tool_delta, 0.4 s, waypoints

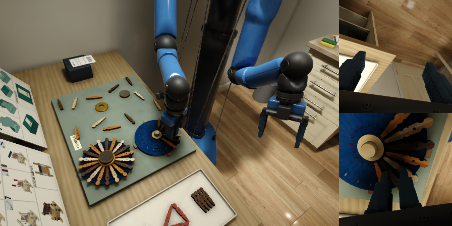R 58 630 503, 0 100 0, 64 0 77, 16. L 381 492 398, 5 91 -40, 78 -29 -55, 94. Base. Camera 693, 6 72 70, 100 -8 0

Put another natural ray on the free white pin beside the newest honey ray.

R633591507500500538507 L500499499500500500500 B500500500
